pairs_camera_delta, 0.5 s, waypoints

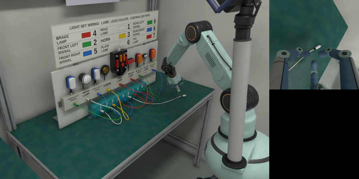R 306 -11 1607, 39 58 71, 86 5 -52, 25, tips 0 -21 133, 18 10 132, -18 10 133. Base. Camera 774, 2 -90 -44

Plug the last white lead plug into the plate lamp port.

position x=+20 y=+43 z=+6 rotation rx=-5.9 ry=+10.1 rz=+5.1 grip=+1 thumb thumb_x=+0 thumb_y=+0 thumb_z=+0 index index_x=+0 index_y=+0 index_z=+0 middle middle_x=+0 middle_y=+0 middle_z=+0 | base forward=+0 left=+0 turn_left=+0.0
